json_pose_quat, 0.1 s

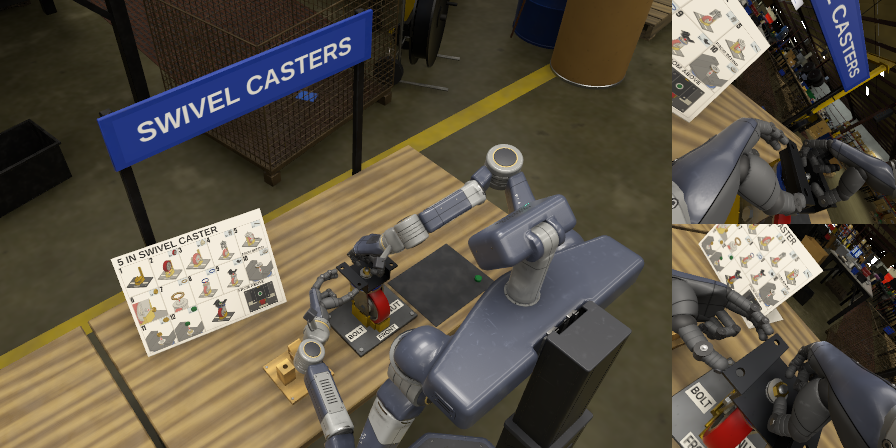R 473 5 192, 0 -1 -100, 96 28 -1, 16, tips 18 25 106, 17 69 108, 7 43 74, -10 40 67, -21 39 60. L 469 90 205, 2 -100 0, -100 -2 10, 70, tips 15 -4 124, 24 -89 126, 7 -89 125, -10 -40 66, -21 -39 59. Base. Camera -310 731 1472, 55 -43 -72, -63 -78 -1
{"right": {"position": [0.473, 0.005, 0.192], "rotation": [0.000, -0.599, -0.801, 0.004], "gripper": 0.016, "thumb": [0.018, 0.025, 0.106], "index": [0.017, 0.069, 0.108], "middle": [0.007, 0.043, 0.074], "ring": [-0.010, 0.040, 0.067], "little": [-0.021, 0.039, 0.060]}, "left": {"position": [0.469, 0.090, 0.205], "rotation": [0.520, 0.527, -0.470, 0.481], "gripper": 0.070, "thumb": [0.015, -0.004, 0.124], "index": [0.024, -0.089, 0.126], "middle": [0.007, -0.089, 0.125], "ring": [-0.010, -0.040, 0.066], "little": [-0.021, -0.039, 0.059]}, "base": [0.000, 0.000, 0.000]}

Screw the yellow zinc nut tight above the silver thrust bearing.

{"right": {"position": [0.473, 0.005, 0.184], "rotation": [0.003, -0.560, -0.829, 0.000], "gripper": 0.013, "thumb": [0.018, 0.029, 0.106], "index": [0.018, 0.065, 0.108], "ring": [-0.010, 0.040, 0.066], "little": [-0.021, 0.039, 0.059]}, "left": {"position": [0.470, 0.089, 0.205], "rotation": [0.520, 0.528, -0.469, 0.481], "ring": [-0.010, -0.041, 0.066]}}
